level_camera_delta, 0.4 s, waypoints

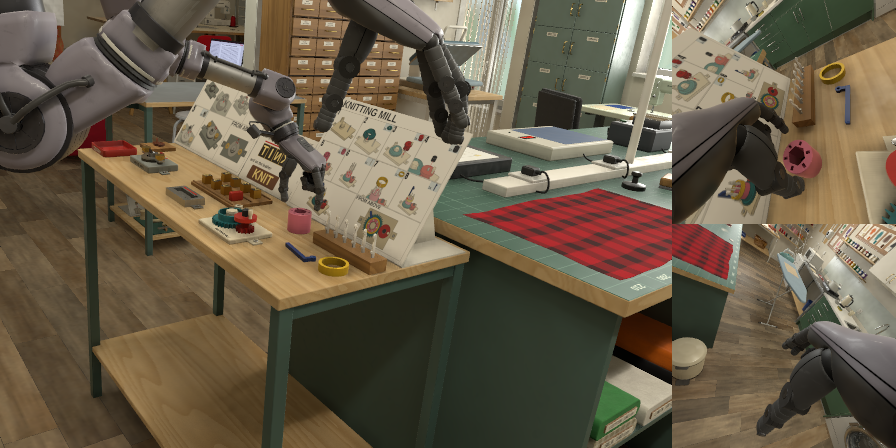R 58 107 597, 1 100 0, 99 -1 11, 96, tips 15 -12 123, 26 105 124, 5 106 125, -16 106 122, -40 102 103. L -34 426 1333, 0 100 0, -92 0 38, 45, tips 15 -5 124, 24 -87 126, 5 -43 74, -11 -40 66, -27 -38 60. Base. Camera 496, 3 33 94, 100 -9 0

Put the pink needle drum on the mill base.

R500500500t500500500i500500500r500500500 L500529499500500500499t500500500i500500500m500500499r500500500l500500499 B500500500
